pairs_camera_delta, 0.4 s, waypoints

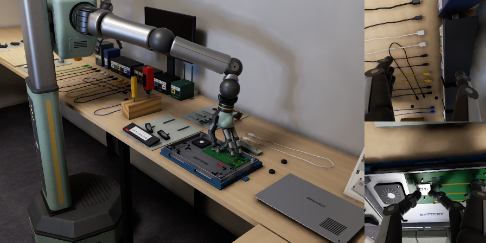R 142 93 1491, -16 93 33, 67 35 -66, 13, tips 0 -17 145, 23 94 136, 0 14 146, -23 94 136. L -444 -446 2280, -2 90 43, 87 -20 46, 126, tips 0 76 145, 23 -74 147, 0 -74 147, -23 -74 147. Base. Camera 1532, 2 -91 -42

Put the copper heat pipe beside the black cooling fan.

R: position x=+0 y=+0 z=+0 grip=+9 thumb thumb_x=+0 thumb_y=-3 thumb_z=+0 index index_x=+0 index_y=+8 index_z=-7 middle middle_x=+0 middle_y=+5 middle_z=+1 ring ring_x=+0 ring_y=+9 ring_z=-8 | base forward=+0 left=+0 turn_left=+0.0
